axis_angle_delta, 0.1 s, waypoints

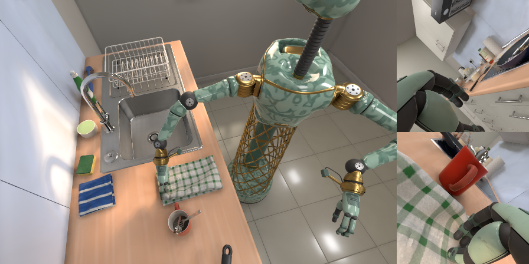R 449 -448 917, 21 4 -98, 96 21 21, 12, tips 12 28 104, 17 52 105, 3 52 106. L 494 179 1041, 57 -10 -82, -82 7 -57, 40, tips 13 -13 105, 18 -66 105, 4 -66 105. Camera 691 -212 1771, -54 -16 -83, -22 98 -4

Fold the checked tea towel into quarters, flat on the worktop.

right position: 0.0 0.0 -0.2; rotation: -0.20 0.62 0.76 0.7; gripper: 1.5; thumb: 0.1 -0.3 0.1; index: 0.0 0.0 0.0; middle: 0.1 0.0 -0.1
left position: 0.1 0.0 0.0; rotation: -0.54 -0.60 -0.59 0.7; gripper: 4.0; thumb: 0.0 0.0 0.0; index: 0.0 0.0 0.0; middle: 0.0 0.0 0.0
